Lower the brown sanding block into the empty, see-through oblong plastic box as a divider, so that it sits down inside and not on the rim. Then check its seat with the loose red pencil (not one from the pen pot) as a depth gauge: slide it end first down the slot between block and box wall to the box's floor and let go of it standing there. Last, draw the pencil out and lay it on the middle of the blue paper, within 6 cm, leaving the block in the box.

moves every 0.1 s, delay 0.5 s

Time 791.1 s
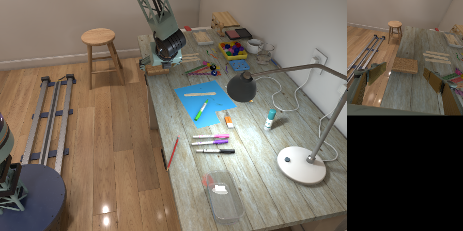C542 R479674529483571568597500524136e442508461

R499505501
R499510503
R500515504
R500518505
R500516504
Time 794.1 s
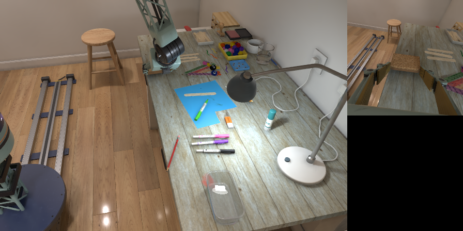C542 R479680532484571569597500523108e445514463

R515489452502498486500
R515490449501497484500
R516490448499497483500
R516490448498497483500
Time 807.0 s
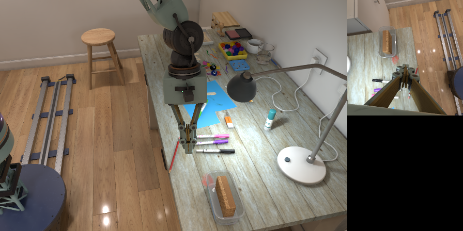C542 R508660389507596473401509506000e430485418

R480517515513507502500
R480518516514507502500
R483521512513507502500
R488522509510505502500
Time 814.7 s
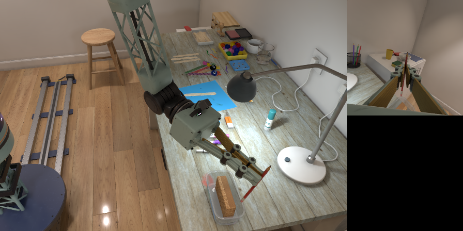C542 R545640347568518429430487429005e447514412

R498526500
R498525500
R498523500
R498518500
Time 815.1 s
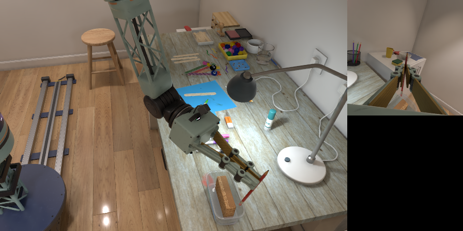C542 R545646347568518429430487429005e449518412

R498513500
R499507500
R500504500
hold
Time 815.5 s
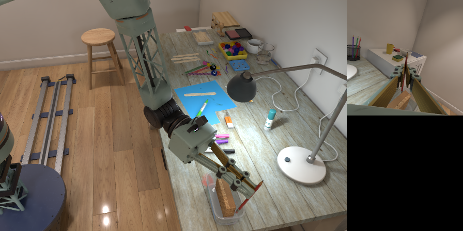C542 R544656347568518429430487430005e453527411

hold
hold
R500500500500500500524
hold
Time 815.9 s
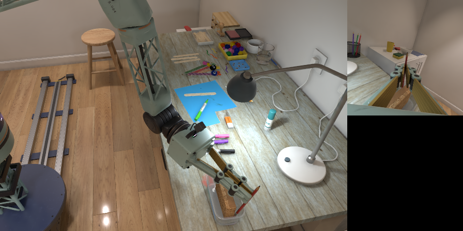C542 R543661347568518429430487429005e454532411

hold
hold
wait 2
R499499501
R497499502
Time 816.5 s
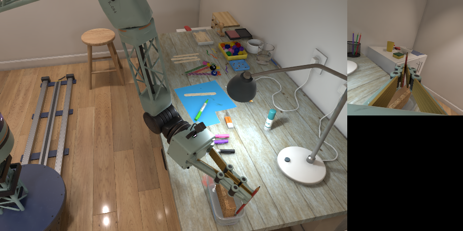C542 R543661347568518429430487429010e454533411

R493498506
R490498510
R487496513
R487496514
R489497512
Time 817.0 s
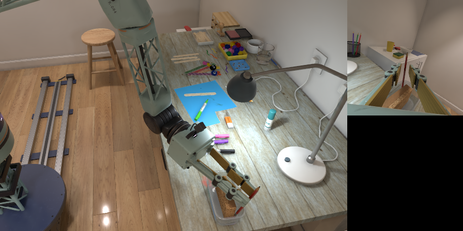C542 R543661347568518429430487429030e454532411

R493498508
R496499504
hold
hold
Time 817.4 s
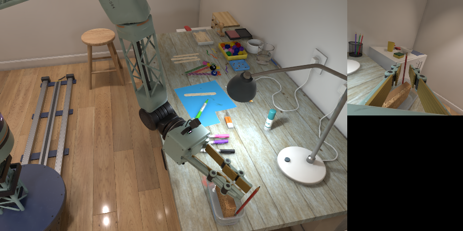C542 R539660351569518430431487429030e454530414

hold
R502501498
R504501496
R508502491
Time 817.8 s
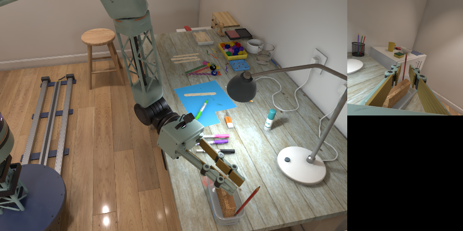C542 R536659355569518430431487429030e454528417

R512503488
R514504486
R513503487
R509502490
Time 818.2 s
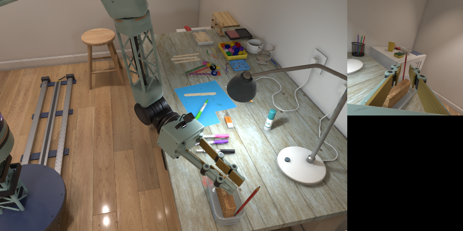C542 R536659355568518429430487429030e454529417

R506502494
hold
R501500499
R500500500500500500470
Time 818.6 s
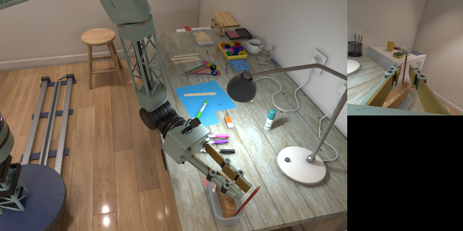C542 R541661350568518429430487430030e454531413

R500500500
hold
hold
hold
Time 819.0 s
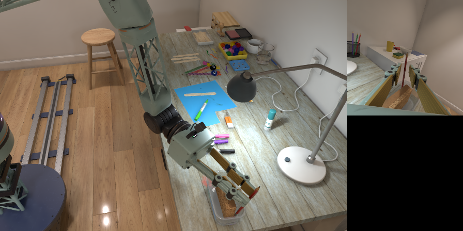C542 R543661347568518429430487430030e454533411

hold
hold
hold
R501496500
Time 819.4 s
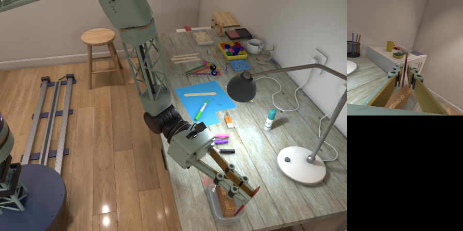C542 R544661347568518429430487430008e454533411

R502490500
R503481500
R504473500
R505465500501500501500
R504463501
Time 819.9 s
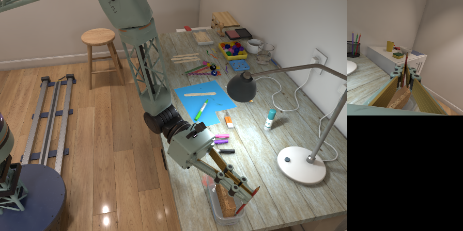C542 R544661347568518429430487430005e454533411

R498467506503503500500
R491475514505506498500
R483487524507509497500
R476497532510512497500
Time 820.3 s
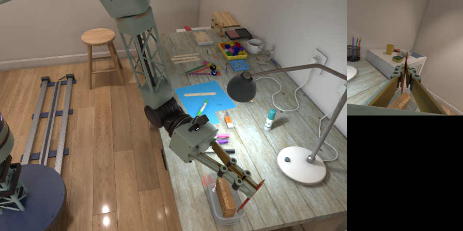C542 R545652347568518429430487430005e452526411

R474503538511515497500
R474506540512516497500
R478508541513516497500
R480508540514516497500
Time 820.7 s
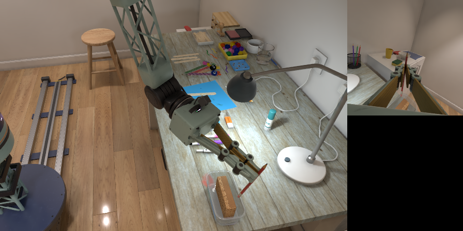C542 R543640351565521427427492432005e447512415

R483508541514516497500
R486509541514516497500
R489509540514515498500
R491509540514515498500
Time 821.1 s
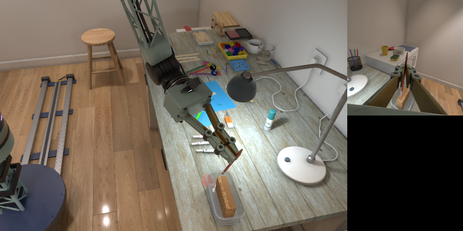C542 R533641367553530421416507446005e444506431

R493509540514515497500
R495510540514515497500
R497510540514514496500
R498510540515514496500
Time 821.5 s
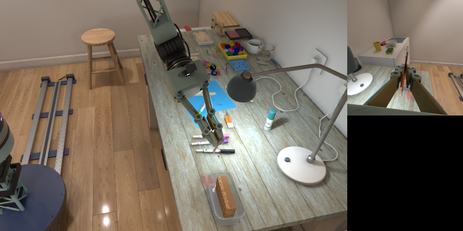C542 R526644383537543418407520469005e441502445

R499511540515514497500
R501511539515514497500
R503512539514514497500
R503512540514514496500
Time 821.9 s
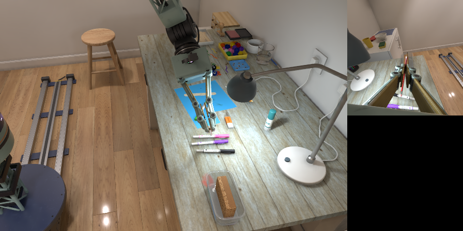C542 R523647400522557421404529494005e439501454

R503512540515514496500
R503512539515514496500
R504513539515514496500
R504514540515515497500
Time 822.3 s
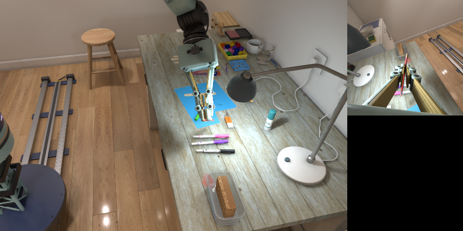C542 R523651417511571430408533519005e439502459

R503513540515515497500
R503513539515514496500
R503514539515514495500
R502514540515514496500
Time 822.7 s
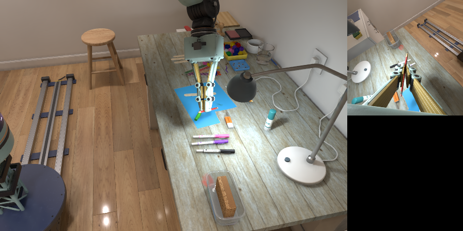C542 R525655431503581441415533541005e440504462

R500514540516514496500
R500514540516514496500
R498515539516514496500
R497515539515514496500
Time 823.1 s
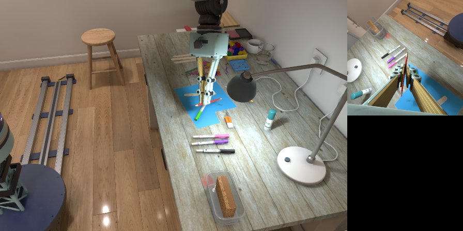C542 R526661450497591460429527566005e441508463

R495514536514513497500
R495512531512511497500
R496509522510508498500
R496505513507505499500
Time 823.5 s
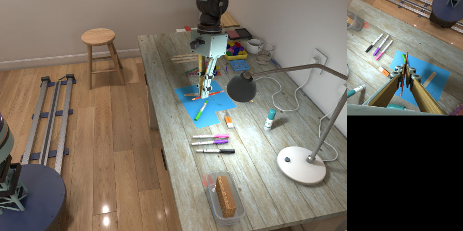C542 R527666467496598479446516583005e441508464

R498503506
R500502502502501500500
hold
hold
